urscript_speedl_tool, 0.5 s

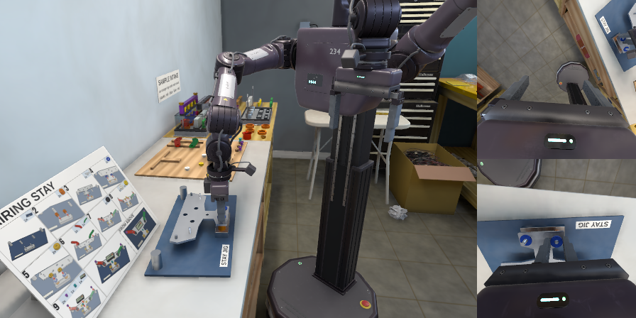R -58 500 780, 0 100 0, 1 0 -100, 25. L 246 194 614, 0 100 0, -67 0 74, 110. Base. Camera 1441, -1 39 92, 100 2 0

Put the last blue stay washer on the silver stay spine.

speedl(in_tool([0.000, 0.000, 0.023, 0.00, 0.00, 0.00]), a=5) # right
rq_move(255) # right
speedl(in_tool([0.000, 0.000, 0.000, 0.00, 0.00, 0.00]), a=5) # left
rq_move(0) # left
set_base([0.000, 0.000, 0.000])
